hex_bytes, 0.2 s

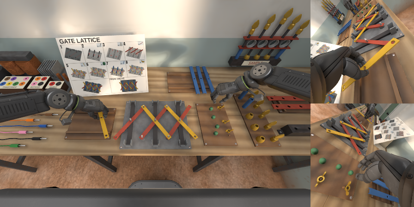R 304 514 374, 0 100 0, -98 0 18, 16, tips 13 25 104, 20 54 106, 5 54 105, -8 34 55, -18 33 50. L -251 538 300, -2 100 -1, -92 -2 -40, 14, tips 13 -25 104, 19 -52 105, 5 -51 105, -8 -34 49, -18 -33 44. Base. Head 0 55. Camera 598, 0 82 57, 100 0 0

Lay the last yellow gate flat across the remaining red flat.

800800800800800800CD180080080080080080080080080080080080080080080091160B7CE808809692FFF8008008008008008008008008008008008007FC7F27F2800800800800800
